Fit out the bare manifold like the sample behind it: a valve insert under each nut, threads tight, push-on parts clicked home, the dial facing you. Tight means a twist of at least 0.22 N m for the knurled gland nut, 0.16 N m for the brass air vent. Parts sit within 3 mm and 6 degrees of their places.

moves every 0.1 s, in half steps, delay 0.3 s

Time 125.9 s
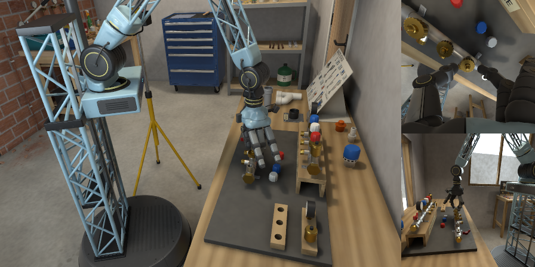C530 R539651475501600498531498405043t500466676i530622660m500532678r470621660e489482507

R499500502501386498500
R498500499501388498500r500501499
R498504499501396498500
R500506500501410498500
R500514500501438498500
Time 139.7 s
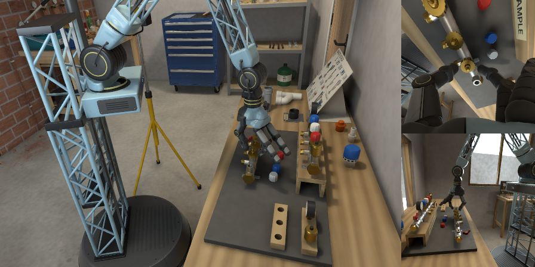C530 R539651475503600497578496437043t500466675i530623658m500532678r470622659e488481505

R498502499500394500500
R500506500501406498500
R500512500503432500500
R500520500502460501500
R500518500500482500500
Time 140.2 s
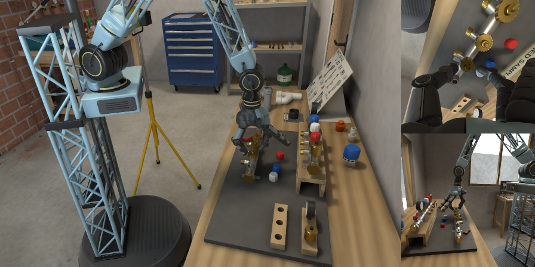C530 R539652476504600501595496530043t500466675i530623658m500532678r470622659e482481488

R500510503
hold
hold
hold
hold
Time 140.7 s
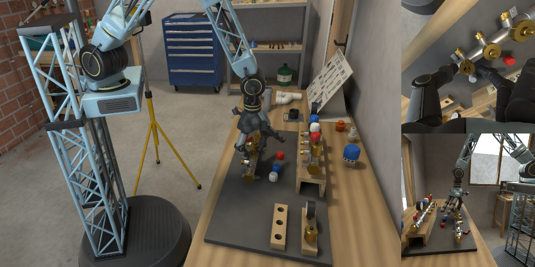C530 R539655476504600502584495555043t500466675i530623658m500532678r470622659e482484481

Rt500502501m500497500r500502498
R500502500t500504501m500495500
Rt500504500m500495500
Rt500505500m500495500
Rt500501500m500495500
R500500500500502500500m500499500
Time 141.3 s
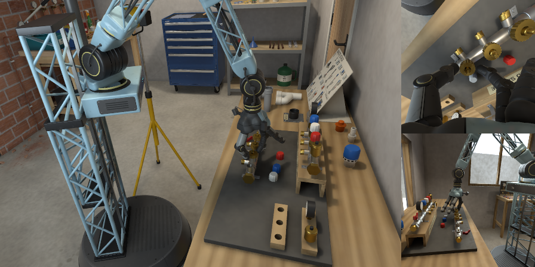C530 R539655476504600503584495554040t500467676i530623658m500530678r470622660e482484481

R500500500500514500500t500506498i500500499m500492497r500502498
R500500500500530500500t500511497i500496503m500485495r500498501
R500500500500556500500t500515495i500493506m500479492r500494504
R500500500500580500500i500493505r500493505
R500500500500600500500t500514496i500494504r500495503
R500498500500612500500i500495503m500480493r500498501
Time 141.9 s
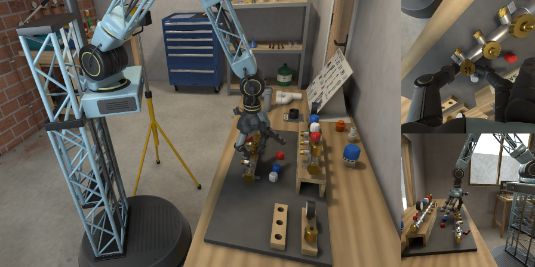C530 R539655476504600502589495546032t500470676i530619662m500525678r470619662e483484482

R500498500500618500500i500492505r500501499
R502498501499618502500i500492505r500503498
R500500500499618502500i500492505
R500500500499618502500
R500498500497618500500
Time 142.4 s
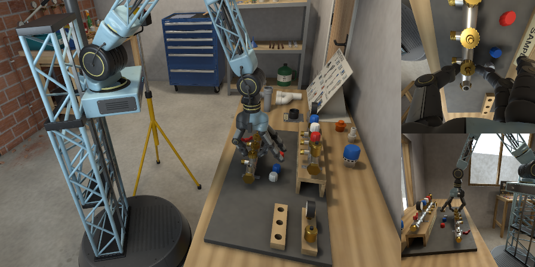C530 R539655475504600499592496461031t500471676i530609669m500525678r470604673e488483496

R500500500497616500500
R499500502498614499500
R499500502500614500500
R500498500500612500500
R500500500499612502500
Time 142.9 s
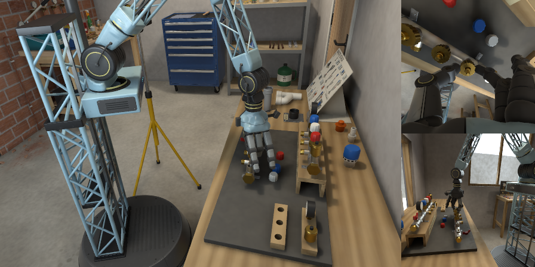C530 R539655475501600496522496403031t500471676i530601674m500525678r470605672e494486516

R499500502499610502500
R499500502499608502500
R499498502500604500500
R499500502500598500500
R499500502500578500500
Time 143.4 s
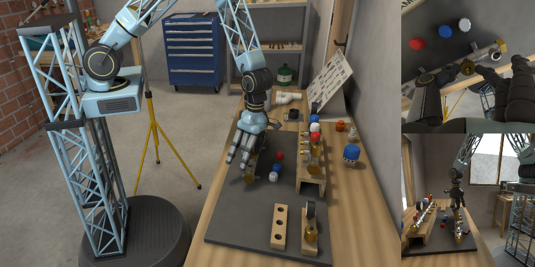C530 R539656475497600498423496436030t500471676i530601674m500525678r470605672e500493532

R500500500499554502500
R500498500500530500500
R500498500500514500500
hold
hold
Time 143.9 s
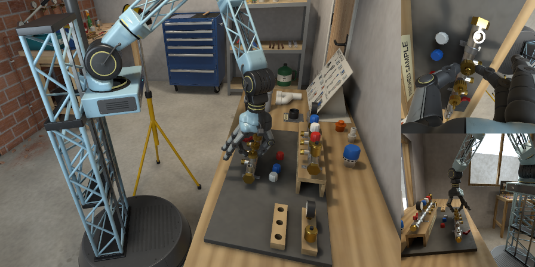C530 R539656475496600500400496507030t500471676i530601674m500525678r470605672e504499541

Rt500513496i500499500m500481493
Rt500506498m500491497r500501499
Rt500499500i500501500m500499500r500501500
R499498502i500501500m500501500
Rr500502499
R500498500t500499500m500501500
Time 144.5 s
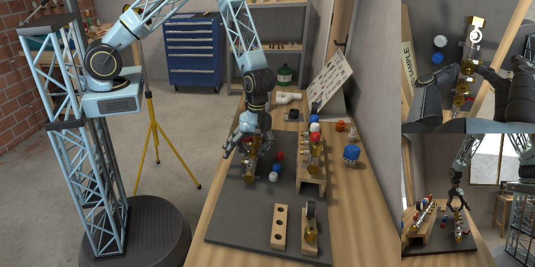C530 R539656475496600501401496513031t500471676i530600674m500525678r470604673e504500542

R500496500500498500500t500499500i500501499m500502500r500501500
R500488500500494500500t500496500m500504500r500501499
R500482500500486500500
R500482500500464500500t500498500i500504498r500504498
R500488500500440500500i500513492m500502500r500507495
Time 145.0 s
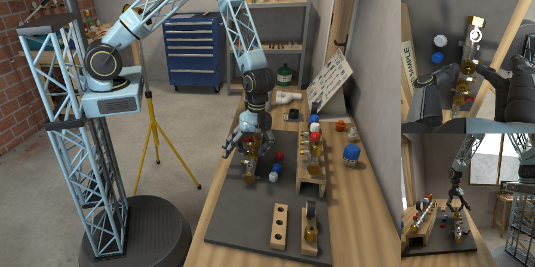C530 R539655476496600501401495512036t500469676i530601674m500527678r470606672e504499542

R498494499500418500500i500514490r500513491
R500496497500404500500i500515489r500511492
R498498499500398500500i500510492r500511491
R500500500500396500500i500508494r500509493
R500500500500396500500r500508493
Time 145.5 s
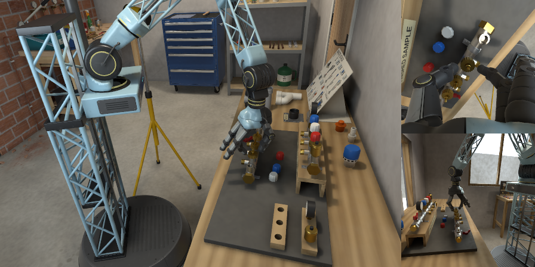C530 R539652476496600499402496481042t500466676i530610669m500531678r470608670e500494538

R501500498500394500500i500503497
R500500500501396498500
R500500500501398498500
R500502500500410500500
R500506500500424500500
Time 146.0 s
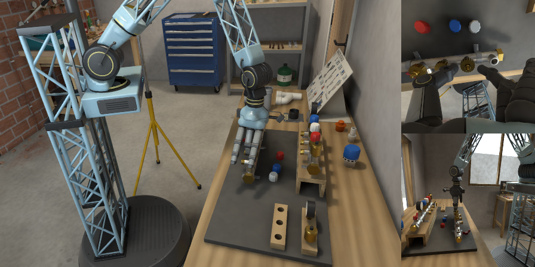C530 R539652475498600495464495407043t500466676i530623658m500532678r470623658e495487526

R500514500502450501500
R498520499502474501500
R500516500
hold
hold
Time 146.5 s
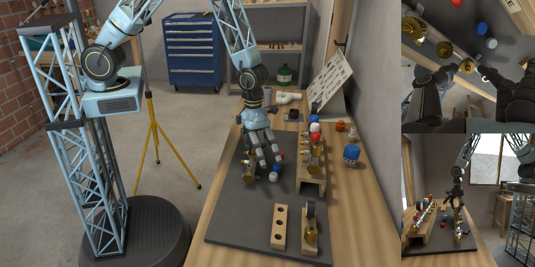C530 R539653475502600496535495407043t500466676i530624657m500532678r470624657e492484513

hold
R498502499t500502500m500498500
Rt500505500m500495500
Rt500505500m500495500
Rt500505500m500495500
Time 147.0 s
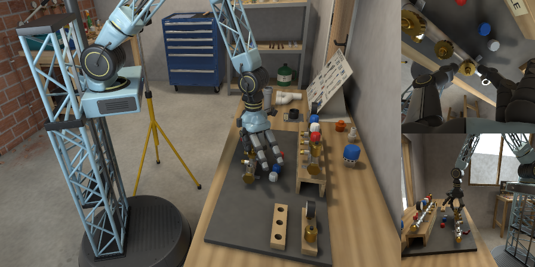C530 R539655475501600496539496408043t500466676i530624657m500532678r470624657e493485511

Rt500501500m500495500
R501500498500502500500t500501500m500499500
R501500498500512500500t500506498i500498502m500492497r500498502
R500500500500526500500t500512496i500493506m500485494r500493506
R500500500498548499500t500515495i500493506m500480493r500493506
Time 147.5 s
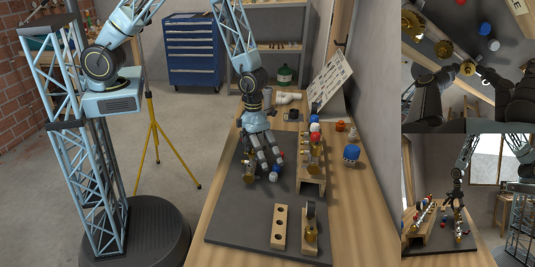C530 R539655475501600496538496408034t500470676i530624657m500526679r470624657e493485511

R502500501498568499500i500492506r500492506
R500500503500588500500i500492506r500492506
R500500500500600500500i500492506r500492506
R500500500500606500500i500492505r500492505
R500500500500608500500i500492505r500492505
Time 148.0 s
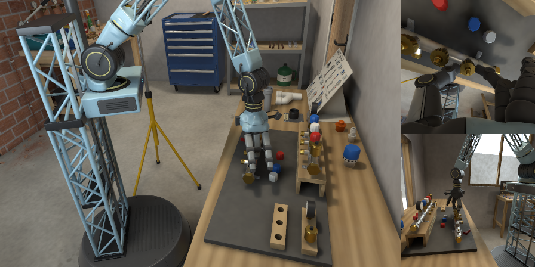C530 R539656475500600496500496400030t500471675i530616664m500525677r470616664e495487517

R500500500499608502500i500492505r500492505
R499500502499606502500i500492505r500492505
R500500503500596500500i500493504r500493504
R499500502500582500500
R500498500500560500500
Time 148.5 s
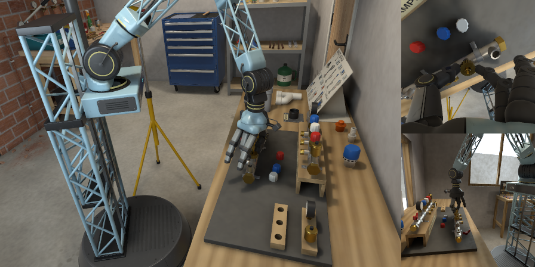C530 R539656475496600498419496441030t500471675i530604672m500525678r470604672e500493531

R500500500500540500500
R499498502500518500500
R499498502500506500500
hold
hold
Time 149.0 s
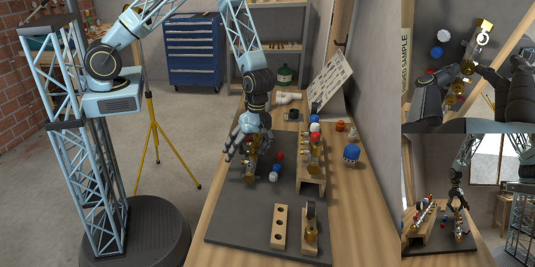C530 R539656475496600500400496495030t500472675i530599675m500525678r470599675e503498539

Rt500510497i500499500m500485495r500499500
Rt500503499m500495499
Rt500499500i500501500m500501500r500501500
R500498500i500501500r500501500
Rm500501500
R500496500500498500500t500499500
R500488500500494500500t500497500m500502500
R500480500500484500500t500496500m500504500
R500482500500458500500
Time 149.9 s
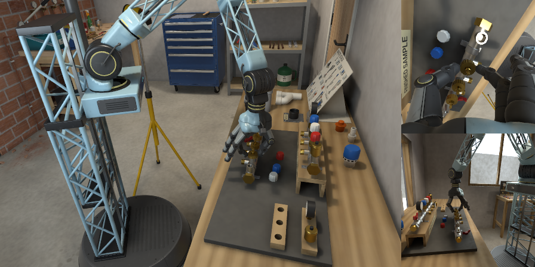C530 R539656475496600500400496495034t500470676i530599675m500527678r470599675e503498540

R498488499500430500500t500499500i500511494r500511494
R500494500500408500500i500518488r500518488
R500498500500398500500i500517488m500501500r500518488
R500500500500394500500i500509493r500514489
R498500499500392500500i500508494r500509492
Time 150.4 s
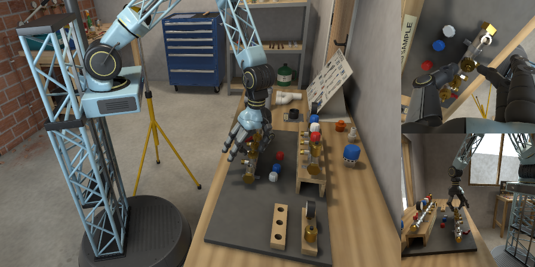C530 R539652476496600499403496475041t500466676i530599675m500530678r470599675e500494537

R500498497500390500500r500505496
R500500500500390500500
R502502501501398498500i500505496
R500506500501408498500i500505495r500505496
R498512499500436500500
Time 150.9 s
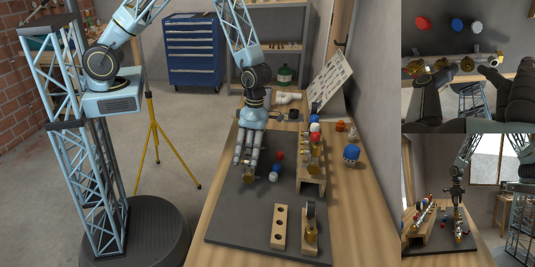C530 R539652475498600495470495405042t500466676i530618663m500532678r470619662e495487525

R500520500502464501500i500505496r500502498
R500518503502486501500
Ri500505496
Ri500504496
Ri500502498
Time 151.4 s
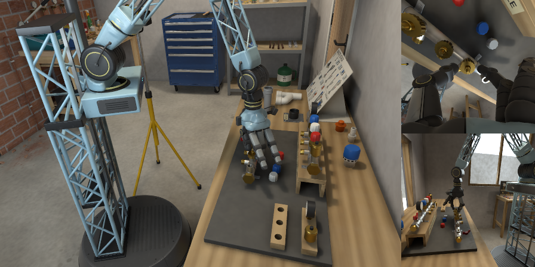C530 R539654475502600496537496407042t500466676i530620661m500532678r470624657e492485512

Rt500501500m500499500
Rt500504500m500495500
R500502500t500505500
Rt500505500m500495500
Rt500501500m500495500
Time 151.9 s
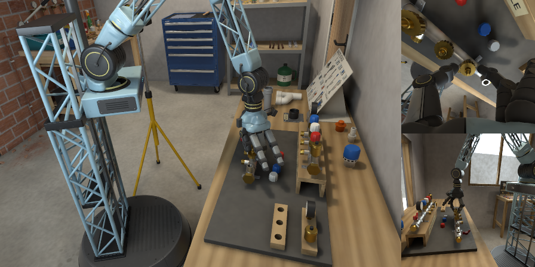C530 R539655475502600496539496408042t500466676i530625657m500532678r470624657e493485511

Rt500501500m500498500
Rt500506498i500496503m500491497r500497503
R498500499500512500500t500512497i500493506m500483494r500493506
R498500499500526500500t500514495i500493506m500480492r500493506
R500500500500550500500t500514496i500492506m500481493r500492506
R500500500500574500500t500514496i500492506m500480493r500492506
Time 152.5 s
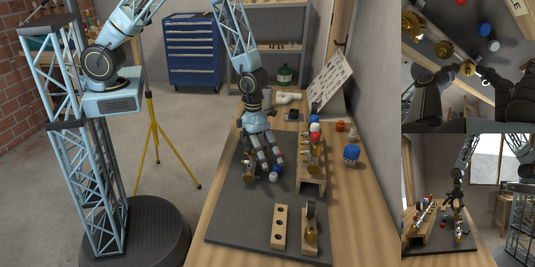C530 R539656475502600496539496408033t500470676i530624658m500526678r470624657e493485511

R500500500500596500500i500492506r500492506
R499500502499606502500i500492505r500492505
R499498502499610502500i500492505r500492505
R499500502499608502500i500492505r500493504
R499500502500608500500i500492505r500493504
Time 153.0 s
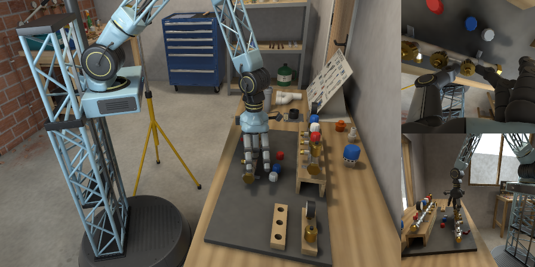C530 R539656475500600496489496401031t500471675i530612667m500525678r470612667e496488519

R499500502500606500500
R499498502499606502500r500495502
R499500502499604502500
R500500503499602502500r500496501
R500498503500598500500r500496502
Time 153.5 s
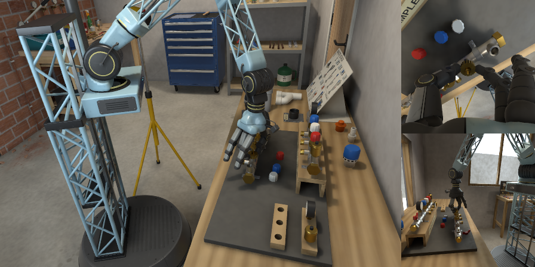C530 R539656475496600499412496452031t500471676i530600674m500525678r470601674e501495534

R500498503500590500500
R500500503500570500500
R498500499500546500500
R498500499500524500500
R498500499
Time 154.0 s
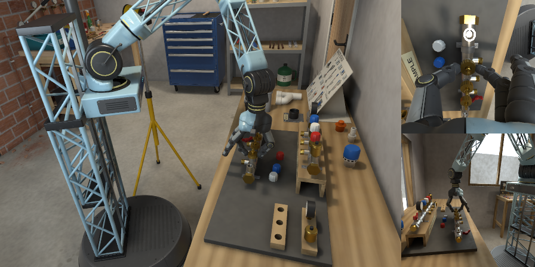C530 R539656476496600502405496530031t500471676i530599675m500525678r470596676e505502545

hold
hold
Rt500507498m500490497
R500498500t500499500m500499500
Rm500501500
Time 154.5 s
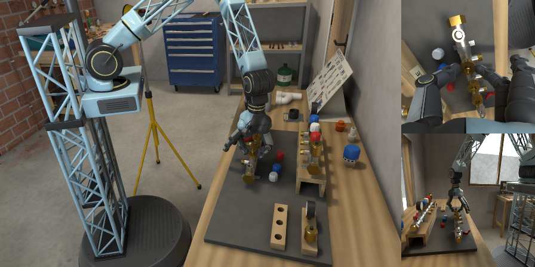C530 R539656476497600503418496556030t500471676i530599675m500525678r470594677e506504547

hold
Rt500499500m500501500
R498500499500498500500
R498500499500488500500t500496500m500504500
R500500500500472500500t500496500
R500502500500448500500m500502500
R500504500500430500500t500499500i500512492m500502500r500515492
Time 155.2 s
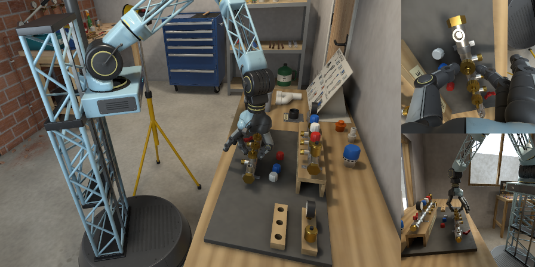C530 R539656476496600503417496555036t500469676i530599675m500527678r470594677e506504547

R500506500500426500500t500501500i500515491r500517491
R500504500500432500500t500501500i500516489r500517490
R500504500500450500500i500514489r500515489
R500502500500468500500i500511491r500513490
R500500500500484500500r500510492
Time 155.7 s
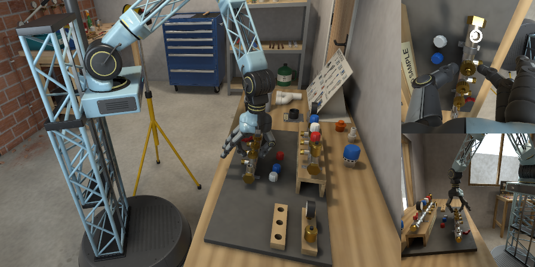C530 R539657475495600501400495507042t500466676i530611668m500531678r470608669e505500542

R500498500500492500500
R500500500500496500500i500501499
R500500500r500501499
hold
hold
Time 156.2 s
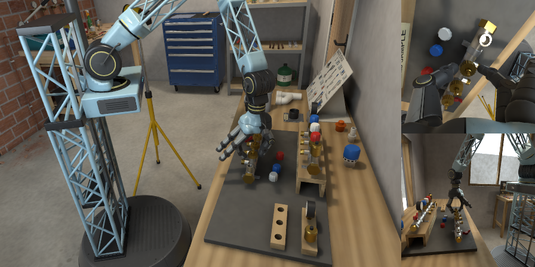C530 R539657475495600499401495485042t500466676i530624657m500532678r470624658e504498539

R498500499t500504500m500496500
R498500499t500505500m500494500
Rt500505500
Rt500502500m500494500
Rt500499500m500494500
Rt500513496i500497502m500481493r500497502
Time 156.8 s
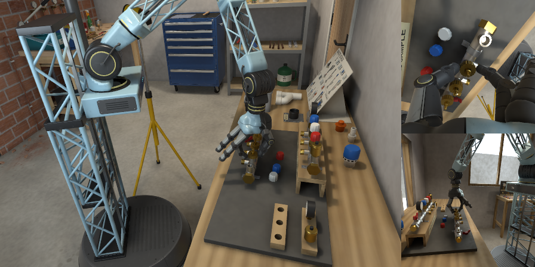C530 R539657475495600499401495485035t500469676i530624657m500528678r470624657e504498538

Rt500527490i500493506m500463482r500493506
R500500500t500537483i500492506m500451470r500493506
Ri500492506r500492506
R498498499500502500500t500536483i500492506m500450470r500492506
R498498499500512500500i500492505m500450471r500492506
R500498500500526500500i500492505r500492505
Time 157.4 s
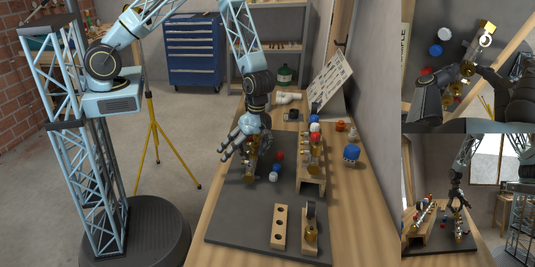C530 R539657475495600499401495485029t500472675i530618662m500524678r470619662e504498538

R500498500500540500500t500535484i500492505r500492505e507514522
R500498500500550500500i500492505r500492505
R500498500500554500500i500492504r500492504
R498498499500554500500i500491504
R498498499500554500500
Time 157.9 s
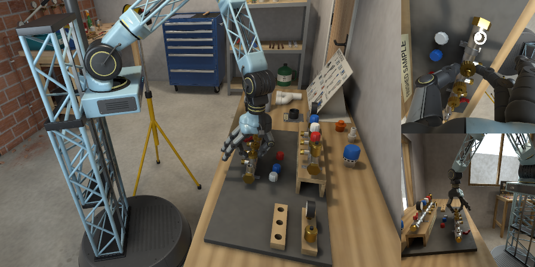C530 R539657475495600500400495505029t500472675i530605671m500524678r470606671e504500540

R499498502500554500500i500496502r500496502
R498498499500548500500
R498498499500538500500
R497498500500524500500
hold
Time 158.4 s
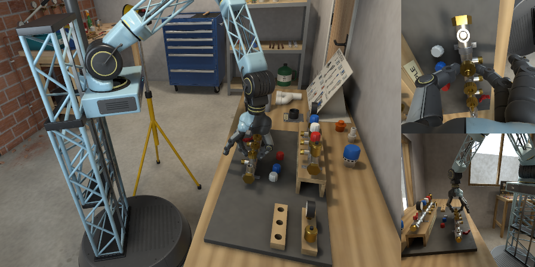C530 R539657475496600502411495545029t500472675i530596675m500524678r470598675e506504545

hold
R498498499
Rt500527489m500460480r500499500
Rt500510497m500485495r500499500
R498496499t500499500m500499500r500501500
Rm500501500r500501500
R497496498
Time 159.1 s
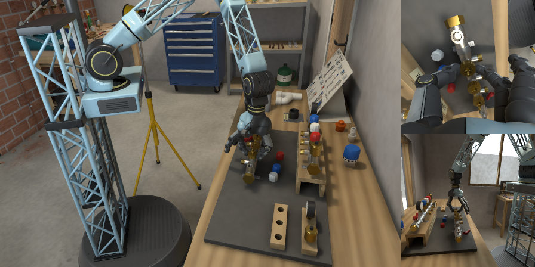C530 R539657476496600503419495559029t500472675i530595676m500524678r470595676e507505546

R498486499t500500499
R498470499t500498500m500502500
R500446500t500495500i500510495m500506500r500509495
R501434496500496500500i500516491m500506499r500517490
R507442476500478500500t500497500i500517490m500504499r500518489
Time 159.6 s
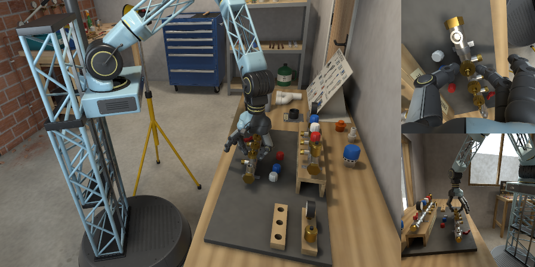C530 R539656475496600503420495560035t500469676i530595676m500527678r470596676e506504547

R515460452500454500500t500500501i500515490m500501500r500517488e495484469
R522476425500430500500t500501500i500511492r500513490
R526486408498414499500i500509494r500510493
R528492402500408497500i500506496
R529496400500406497500i500505496r500503498
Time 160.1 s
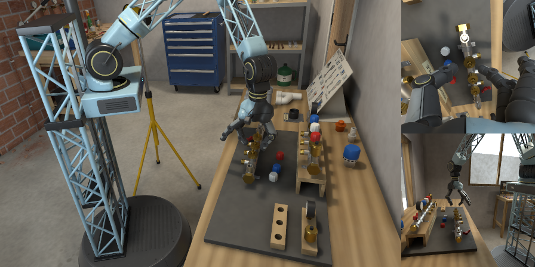C530 R539643472497600502415496552045t500465676i530611667m500532678r470612667e501497545

R529500403501408498500
R528502405501408498500
R529504403500408497500
R529506403501406496500
R528506402502406497500
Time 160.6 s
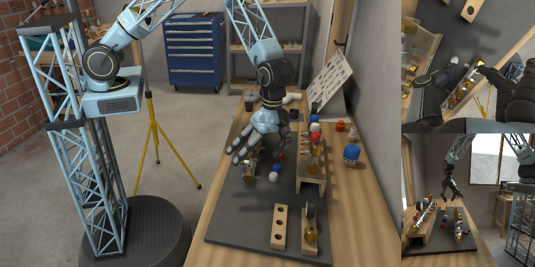C530 R547641447497600500405497470043t500466676i530624658m500532678r470625657e503496522

R529508400501404498500
R530512399501404498500
R532514400502404497500
R530518399502404497500
R530520399501404498500
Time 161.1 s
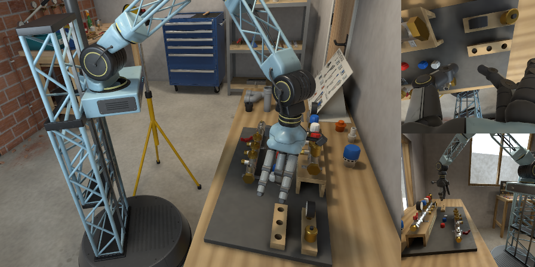C530 R555642422498600499459498409043t500466676i530624657m500532678r470625657e503501496

R529524408501410498500
R526526418501420498500
R518526439501440498500
R513524465500462497500
R508518486500482497500
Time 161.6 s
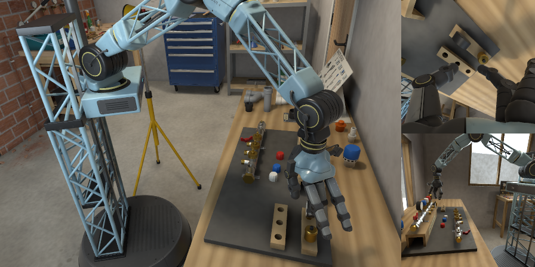C530 R563647396499600500541500409043t500466676i530624657m500532678r470625657e500514469

R503510495498492499500
R501506498
hold
hold
hold
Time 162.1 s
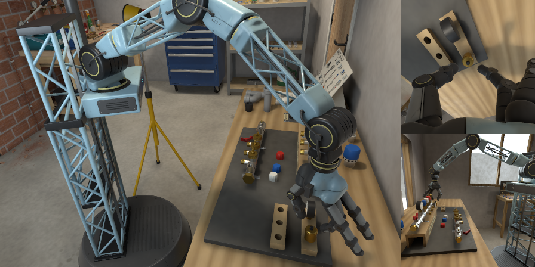C530 R565652387500600500568500427043t500466676i530624657m500532678r470625657e499522460

R502512501m500499500
R502526501
R502540501
R502540501
R502538501
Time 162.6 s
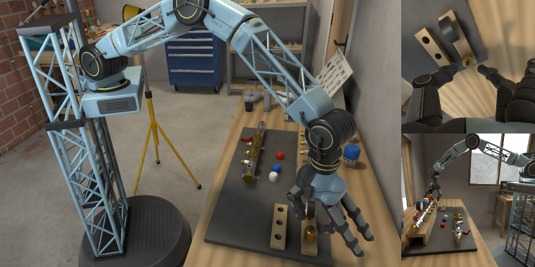C530 R566653387500600500568500427043t500466676i530624657m500532678r470625657e499523460

R500534503
R499520502
hold
hold
R500500500
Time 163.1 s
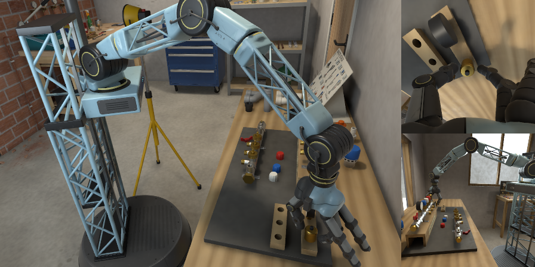C530 R566663387500600500568500427043t500466676i530624657m500531678r470625657e501529458

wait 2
R500500500t500503500m500496500
Rt500505500m500495500
R500502500m500495500
Rt500505500m500495500
Rt500505500m500495500
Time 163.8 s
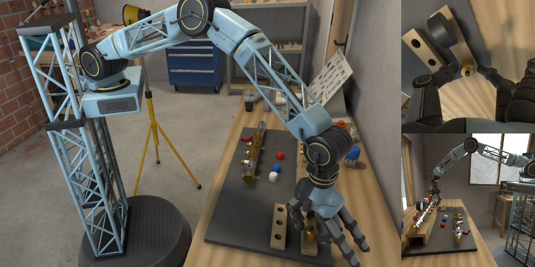C530 R566664387500600500568500427041t500466676i530624657m500531678r470625657e501530458

Rm500495500
Rt500500501m500499500
Rt500506498i500497502m500490496r500498501
Rt500513495i500493506m500480492r500495504
R500496500t500518493i500492506m500474489r500493506
R500482500500498500500i500492506r500492506
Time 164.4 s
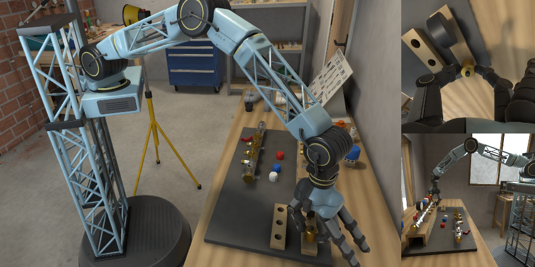C530 R566664387500600500568500427029t500472676i530624657m500524679r470625657e501530458

R499462502500490500500i500492506r500492506
R497432508500462500500i500492505r500492506e484452508
R494408515500430500500i500492505r500492505e469428510
R487398532500410500500i500492505r500492505e459412510
R478402545500400500500i500492505r500492505e449404513
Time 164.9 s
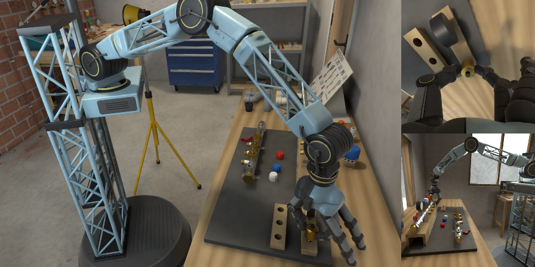C530 R566661387500600500570500428026t500474675i530614665m500522677r470615665e501528458

R473414562502396501500i500492504r500492505
R468426576502394501500i500492504r500492504
R459442589502392501500i500493504r500495502
R454454600502390501500
R450468609502386501500r500496501
